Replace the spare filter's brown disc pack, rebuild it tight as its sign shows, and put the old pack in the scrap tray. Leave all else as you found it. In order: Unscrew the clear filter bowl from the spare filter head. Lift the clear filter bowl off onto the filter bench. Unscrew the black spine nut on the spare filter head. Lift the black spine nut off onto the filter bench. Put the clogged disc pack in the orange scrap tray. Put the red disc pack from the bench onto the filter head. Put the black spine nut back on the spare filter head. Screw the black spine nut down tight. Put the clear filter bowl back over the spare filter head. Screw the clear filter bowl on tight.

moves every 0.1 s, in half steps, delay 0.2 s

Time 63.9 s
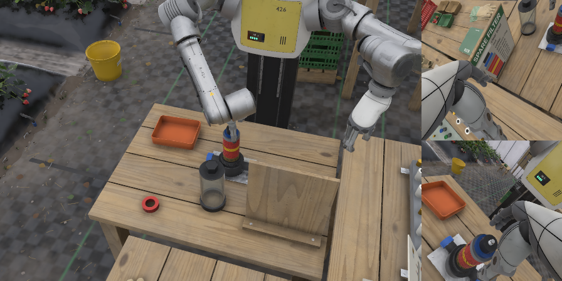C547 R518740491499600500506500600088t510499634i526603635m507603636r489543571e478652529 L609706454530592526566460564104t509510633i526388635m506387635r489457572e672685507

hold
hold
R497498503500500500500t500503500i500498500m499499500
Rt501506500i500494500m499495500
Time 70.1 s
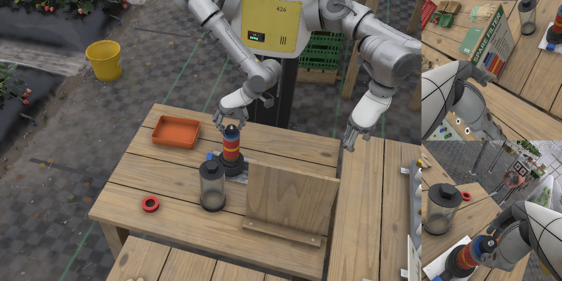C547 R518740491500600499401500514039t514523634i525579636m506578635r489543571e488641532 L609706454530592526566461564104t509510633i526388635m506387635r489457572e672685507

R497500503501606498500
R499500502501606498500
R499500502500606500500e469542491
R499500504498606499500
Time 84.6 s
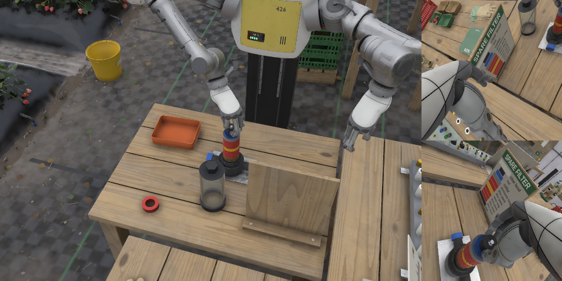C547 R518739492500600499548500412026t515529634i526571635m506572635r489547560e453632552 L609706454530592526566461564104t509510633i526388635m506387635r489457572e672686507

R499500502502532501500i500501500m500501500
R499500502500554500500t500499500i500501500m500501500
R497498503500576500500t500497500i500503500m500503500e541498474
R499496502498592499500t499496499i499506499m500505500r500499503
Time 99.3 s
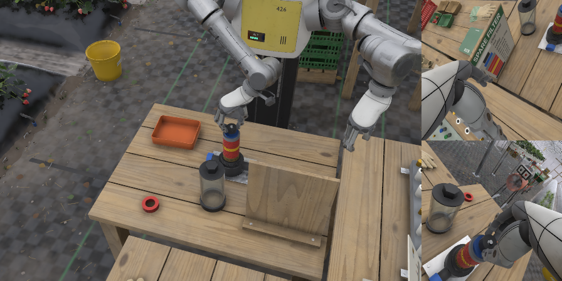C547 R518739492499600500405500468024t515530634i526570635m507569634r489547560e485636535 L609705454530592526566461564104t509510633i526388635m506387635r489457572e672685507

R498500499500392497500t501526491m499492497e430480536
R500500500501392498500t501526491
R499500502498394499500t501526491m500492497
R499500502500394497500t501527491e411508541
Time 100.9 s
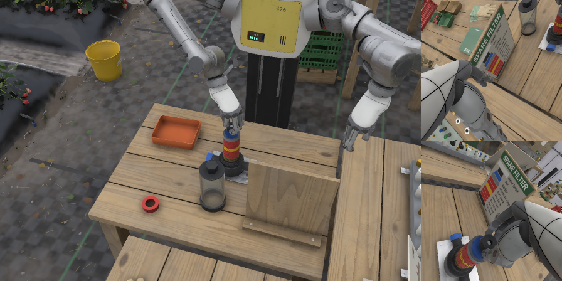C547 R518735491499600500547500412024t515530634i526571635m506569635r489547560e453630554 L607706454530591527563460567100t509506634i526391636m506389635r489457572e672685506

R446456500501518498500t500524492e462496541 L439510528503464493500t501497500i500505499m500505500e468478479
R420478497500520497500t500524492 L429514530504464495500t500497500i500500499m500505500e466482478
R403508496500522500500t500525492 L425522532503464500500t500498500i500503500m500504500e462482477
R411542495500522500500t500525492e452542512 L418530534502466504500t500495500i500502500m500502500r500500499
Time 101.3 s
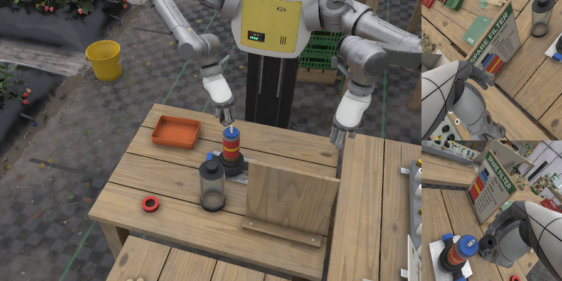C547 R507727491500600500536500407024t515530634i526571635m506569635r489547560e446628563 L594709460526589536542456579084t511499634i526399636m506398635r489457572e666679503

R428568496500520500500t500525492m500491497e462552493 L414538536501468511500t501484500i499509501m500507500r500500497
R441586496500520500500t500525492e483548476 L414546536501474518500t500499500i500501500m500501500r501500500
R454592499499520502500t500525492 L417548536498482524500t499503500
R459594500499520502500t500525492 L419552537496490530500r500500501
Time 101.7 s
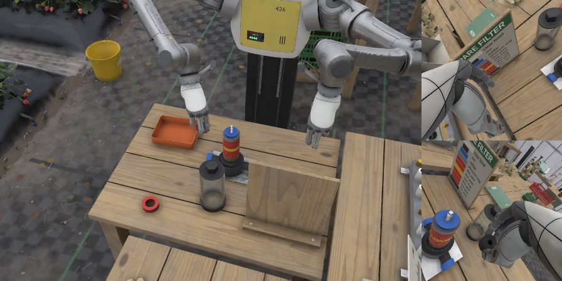C547 R490740489501600500520500402024t515530634i526571635m507570635r489547560e438636564 L575718468510590542525457587067t512488634i525405636m506404635r489457570e659681498

R459594500499520502500t500525492 L421556537495496535500i500499500
R457596499499518502500t499525492 L427558533494502536500e497588503
R460598499499518502500t499524492 L432558530493506538500
R470598499500516500500t499524492m500492497 L437558527491508539500
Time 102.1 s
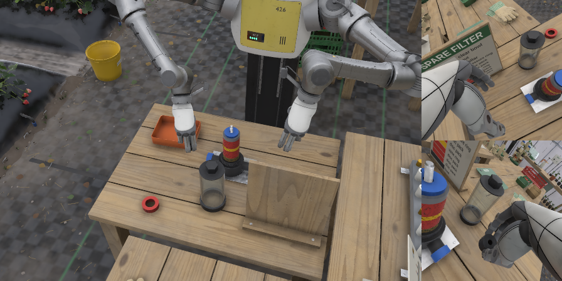C547 R481761489500600500506500400024t515531634i526571635m507570635r489547560e433651558 L556730475487591539532466589077t511495634i525402636m506402635r489457571e657696497

R482596501500510500500t499524492 L440558526491508539500
R492578501499504502500t499524492 L443558526493508538500
R499558502t499524492m500491497 L441558525491508537500
R503540503t499524492 L437562527491508537500
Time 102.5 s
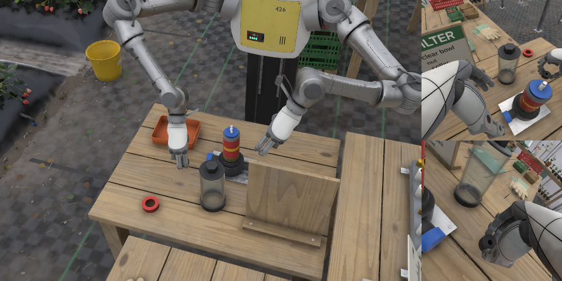C547 R475782488500600501498501400024t515531634i526571635m507570635r489547560e430669554 L541743480465586536544482588077t511495634i525402636m506402635r489457571e657716502

R502526501t499524492e507522488 L438568529491508534500
R502512501t499524492 L438574532493506525500
Rt499524492 L441576532496502515500
Rt499524492 L452564528497500507500
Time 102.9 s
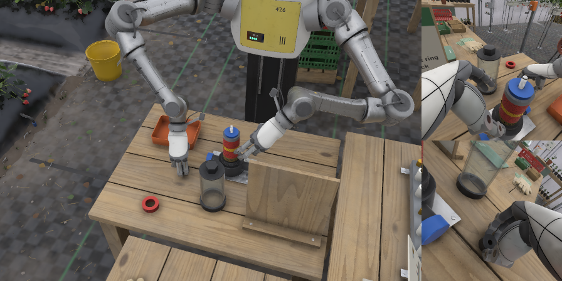C547 R475788488500600500498500400024t515530634i526571635m507570635r489547560e431674553 L527757487448578534552498585077t511495634i525402636m506402635r489457571e652738509

Rt499524492 L467548522
Rt499524492 L484526513
Rt499524492
Rt499524492m500492497
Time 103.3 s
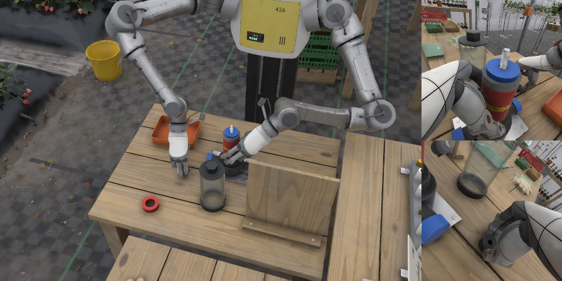C547 R475788488500600500498500400024t515531634i526571635m507570635r489547560e431674553 L519768491445577533552500585077t511495634i525402636m506402635r489457571e645750514

Rt499524492
Rt499524492
Rt499524492
R502500501t499524492
R503500500t498524492 L503498500
Rt498524492
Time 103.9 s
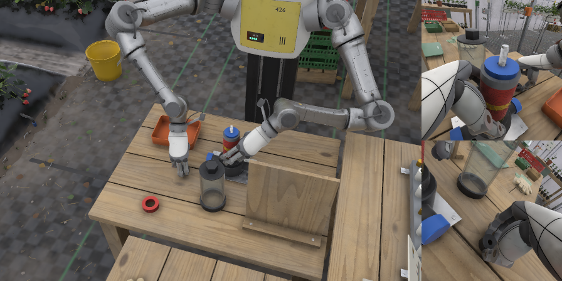C547 R476788488500600500498500400024t515530634i526571635m507570635r489547560e431674553 L519768491445577533552500585077t511495634i525402636m506402635r489457571e645750515

Rt498524492
Rt498524492
Rt498524492
Rt499512497i499493499m500496499 Lt500498500i500502500m500503500
Rt500499500i500499500m500499500 Lt501495500i500506500m500507500
Ri500501500m500501500 L502498504t501492500i500509500m500510500
Lt502490500i500510500m500511500
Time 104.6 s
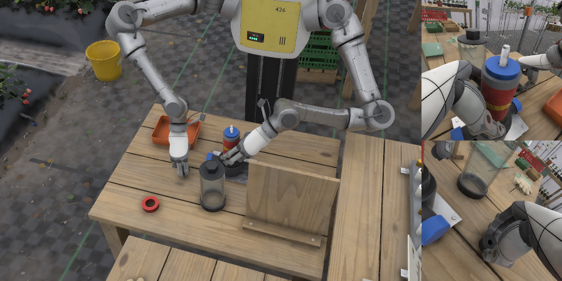C547 R476788488500600500498500400025t515530634i526571636m507570635r489547560e431674552 L519768491445577533552500585075t511494634i525403636m506403635r489457571e645749514

Rt500501500i500501500m500501500 Lt502490500i500511500m500511500
Rt500499500i500501500m500501500 Lt502490500i500511500m500511500
R502482504498502499500t499495500i500505500m500506500 Lt500502500i500511500m501500500
R502452504t499491500i500509500m500510500r500498505 Lt500489498i500504499m500505498r500500499
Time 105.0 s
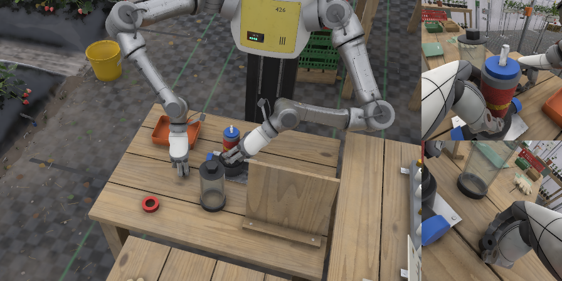C547 R476789488500600500498500400028t515528634i526573636m507571635r489547560e431674552 L519768491445577533552500585053t513485634i525415636m506415636r489457571e645750515

R511434509498508496500t498490500i500511500m500511500 Lt502475496i499509498m500510497r500500497
R525434517496520489500t498490500i500511500m500511500r500499506 Lt503464491i498514496m499516495
R535448523493528484500t499491500i500511500m500510500r500499506 Lt503466492i498515497r500500497
R537468525491530482500t498490499i499511500m500511500r500499505 Lt503465491i498519496m499519495r500500497
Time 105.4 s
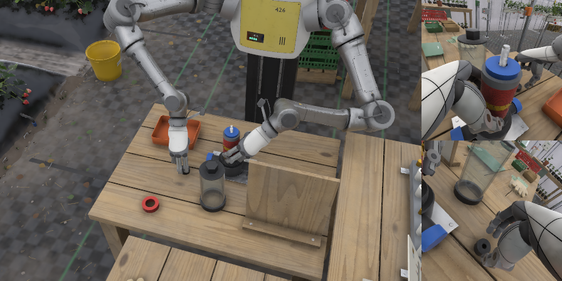C547 R478778489503600498492499400048t513519634i526583636m507582635r489545565e428668557 L519768491445577533552500585051t513484634i526417636m507417635r489457569e645750515

R540478524491530482500t499492499m500509500r500499504 L500486500t503465491m500519495r500500497
R541482525491532482500 L500464500t503465491r500500497
R540482527491532482500i500501500e503522490 L502444501t503465491r500499497
R540484527491532482500e502524488 L503430503t503464491r500499497
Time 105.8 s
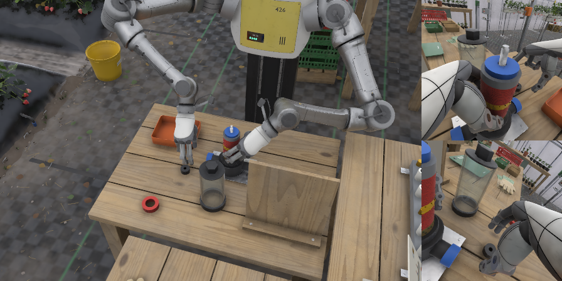C547 R486771494515598490469495405071t512508634i525595636m507595635r489544571e426672559 L519766491445577533552500585050t513483634i525417635m507417635r489457566e645748513

R540482527491530482500e506530487 L502424504t503464491r500499497
R540484527492530481500e511532483 L500426503t503464491
R543484527492532481500e517532475 L502426501t503464491r500499498
R543482527491532482500 L502424501t503464491
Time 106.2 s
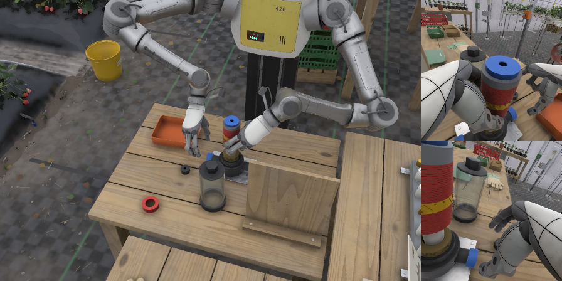C547 R495767499524595478446494416073t511507633i525596636m507596635r489544571e427678556 L519751491445577533552500585050t513483634i525417635m507417635r489455562e644740507

R545484521491530482500 L508430496t503464491r500498499
R551486510491530482500 L520438491t503464491
R557496487494522488500 L535454482t503464491
R565514455497510495500 L547472474t503464491e546462501
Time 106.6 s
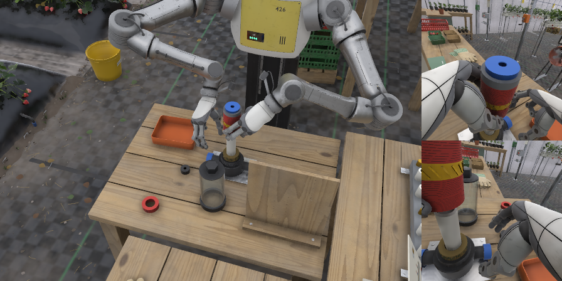C547 R504764503530589465427498432073t511507633i525596636m507596635r489544571e433686549 L520736490445577533552500585050t513483634i525417635m507417635r489454560e645730502

R555530444498504499500 L552486470t503464491
R537538460 L554494469t503464491
R516532480 L554498471t503464491
R504514495 L553498473t503464491
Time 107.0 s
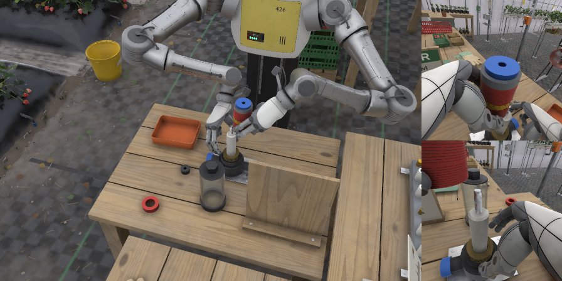C547 R517768493531587461422500438073t511507633i525596636m507596635r489544571e444694539 L530731484445577533552500585050t513483634i526417635m507417635r489453560e656723504

L547496474t503464491
L539498477t503464491
L524498486501500498500t503464491
L509498495t503464491i499518497
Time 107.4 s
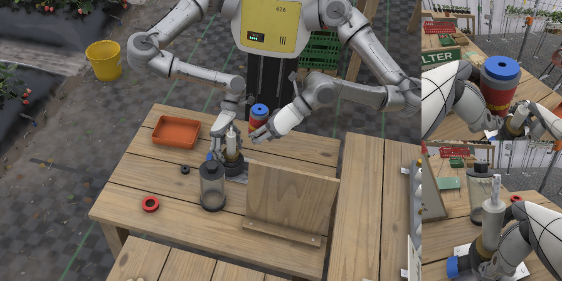C547 R518771492531587461422500438073t511507633i525596636m507596635r489544571e445695539 L541731478445577533552501585050t513483634i526417635m507417635r489453560e665719508

Lt503464491
Lt503464491
L499496504t504464490
Lt504464490
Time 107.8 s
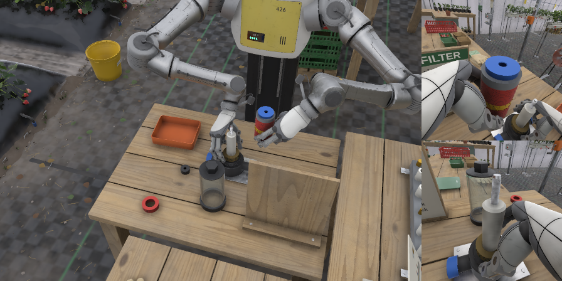C547 R518771492531587461422500438073t511507633i525596636m507596635r489544571e445695539 L544731476445577534552500585050t513483634i526418636m507417635r489453560e666718508

Lt504464490
R499498502 L496498505t504464490
Lt504465490
Lt504465490
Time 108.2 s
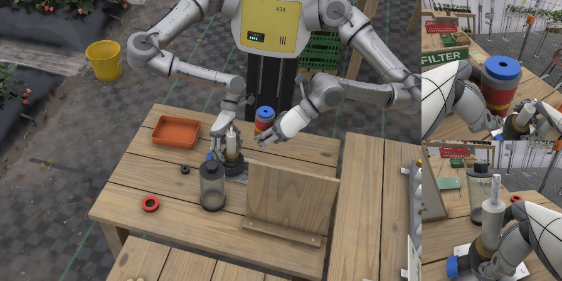C547 R518771492531587461422500438073t511507633i525596636m507596635r489544571e445695539 L544731476445577534552500585050t513483634i526417636m507417635r489453560e666718508

L500496503t504465491
Lt504464491
Rt501504501m500498500 Lt504464491
R497498503t501507501i500496500m500495500 Lt504464491
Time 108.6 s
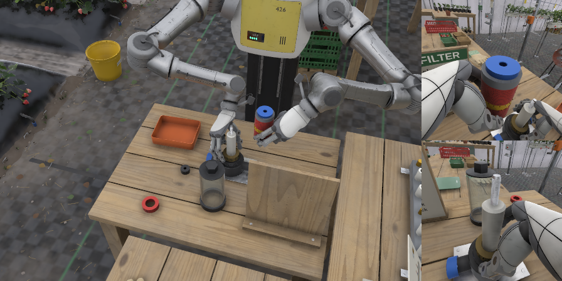C547 R518771492531587461422500438073t511507633i525596636m507596635r489544571e445695539 L544731476445577534552500585050t513483634i526418636m507417635r489453560e666718508

Rt502510500i500492500m500491500 Lt504464491
Rt502510500i500490500m500490500 Lt504464491
Rt502510500i500489500m500489500 Lt504464491
Rt500497500i500494500m500495500 Lt504464491
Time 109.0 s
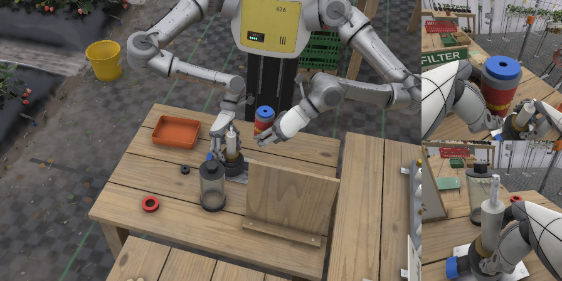C547 R518771492531587461422500438057t513515634i525588636m507587635r489544571e445695539 L544731476445577534552500585050t513483634i526418636m507417635r489453560e666718508

Ri500495500m500500499 Lt505464491
Rt500507499i500497499m500496499r500500499 Lt505464491
Rt501517498i499493499m500492498r500500497 Lt505464491
Rt502525496i499491498m499489498 Lt505464491
R500494503t501522496i499490498r500500497 Lt505464491
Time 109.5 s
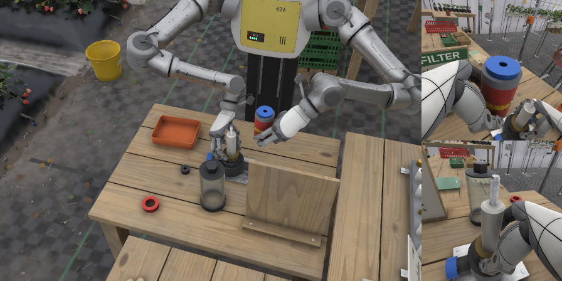C547 R518771492531587461422500438054t513515634i526583635m507586635r489544571e445695539 L544731476445577534552500585050t513483634i526418636m507417635r489453560e666718508

R500468503500506500500t501522496i499488498m499487497r500500497 Lt505464491
R499438504500512500500t501521497r500500497 Lt505464491
R500412503500516500500t501521496r500500497 Lt505464491
R500394503500520500500t501522496m500490498r500501497 Lt505464491i497518496
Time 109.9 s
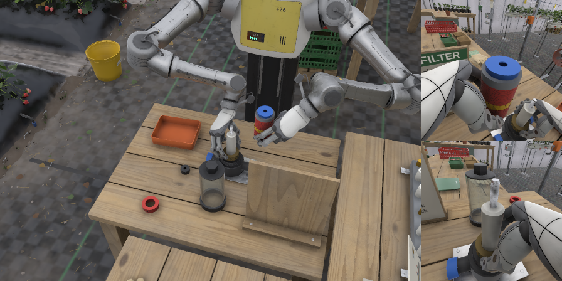C547 R518766492530587460420500440050t513517634i526582635m506584635r489544567e445691538 L544731476445577534552500585050t513483634i526418636m507417635r489453560e666718508

R502388504500522500500t501522496r500501497 Lt505464491
R498394506500522500500t501522496r500501497e515434494 Lt505464491
R479418519500526500500t501522496e509426502 Lt505464490
R460450534500528500500t501522496r500501498e501424511 Lt505464490
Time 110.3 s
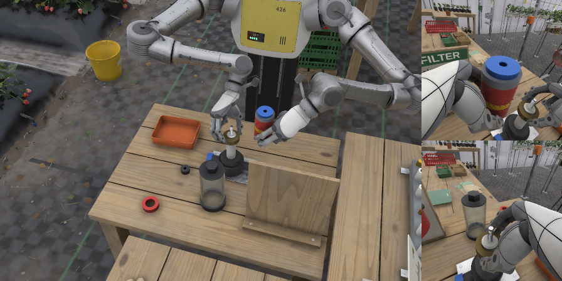C547 R518744492523587456412500453050t513516634i526582635m507583635r489545563e448677537 L544731476445577534552500585050t513483634i525418636m507417635r489453560e666718508

R441498548500526500500t501522496e493438518 Lt505464490
R424536559500524500500t501523496m500492498r500501499e480466522 Lt505464490
R418556560500522500500t501523496e479486519 Lt505464490
R422558558502522501500t501523496r500501500e473506517 Lt505464491
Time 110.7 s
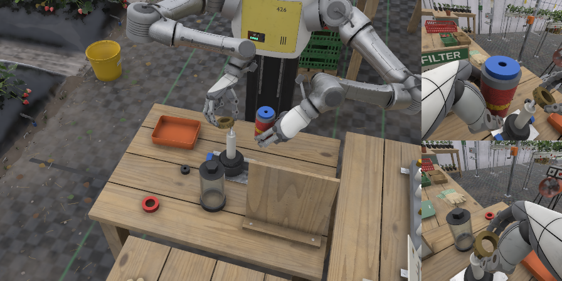C547 R508737500515586452404500471050t513516634i526582635m507582635r489546560e447665540 L544731476445577534552500585050t513483634i525417636m507417635r489453560e666718508

R426558556503522500500t501523496e476514517 Lt505465491
R425560558503524500500t501523496e473514517 Lt505465491
R425558561502522501500t501523496e469528519 Lt505464490
R425556561502522501500t501523496 Lt505464490
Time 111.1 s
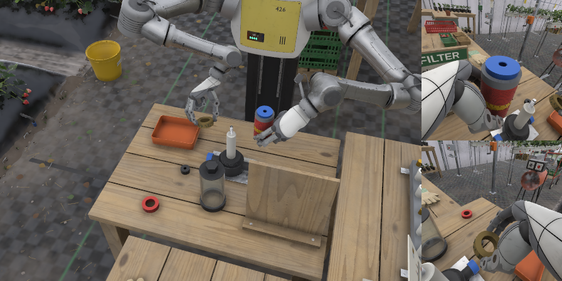C547 R491750512507586450401501487050t513516634i526582635m507582635r489547560e441666544 L544731476445577534552500585050t513483634i525418636m507417635r489453560e666718508

R425556558502522501500t501523496 Lt505464490i499518496
R429554553502522501500t501523496 Lt505464490
R444544544500518500500t500523496 Lt505464491
R461528533500512500500t500523496
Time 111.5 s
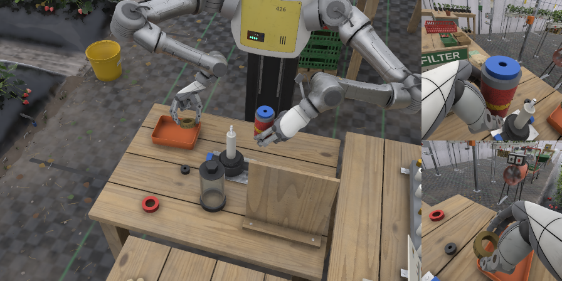C547 R474763524499587450400500503050t513516634i526582635m507582635r489547560e432675551 L544731476445577534552500585050t513483634i526418636m507417635r489453560e666718508

R479514519t500523496
Rt500523496
Rt500523496
Rt500523496
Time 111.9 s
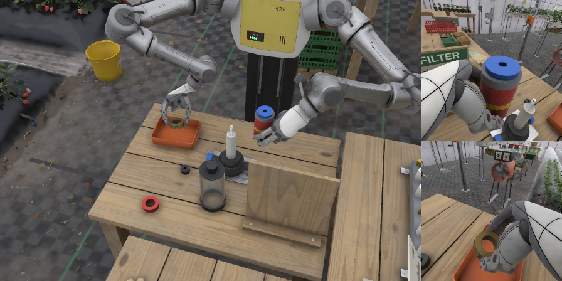C547 R467769530495587450401501511050t513516634i526582635m507582635r489547560e428679554 L543731476446577534552500585050t513483634i526418636m507417635r489453560e666718508

Rt500523496
Rt500523496
R499510504499502502500t500523496
R496530505t500523496
